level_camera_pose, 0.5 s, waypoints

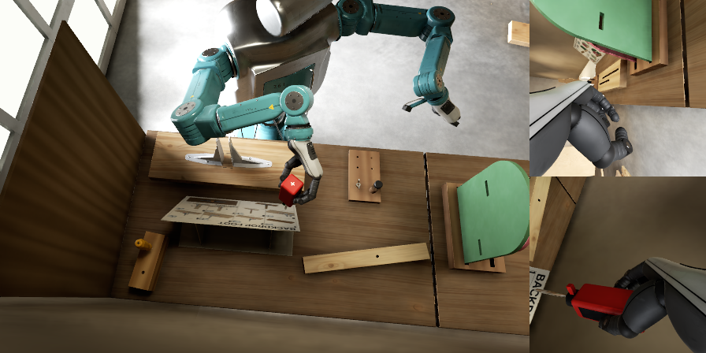R 71 818 251, -46 71 -53, 73 -3 -68, 36, tips 15 19 124, 22 70 125, 4 71 125. L 630 1066 601, 34 87 36, -73 0 69, 5, tips 18 -33 106, 18 -62 107, 6 -44 74. Base. Camera 1294, 1 94 33, 100 -1 0
R518704313454571447573497432036t500500500i500500500m500500500 L658767400534587536427500569005t500500500i500500500m500500500 B500500500

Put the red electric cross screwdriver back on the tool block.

R487704303438571466546497411021t503533490i498479493m500489496 L657767400534587536427500569005i499500500
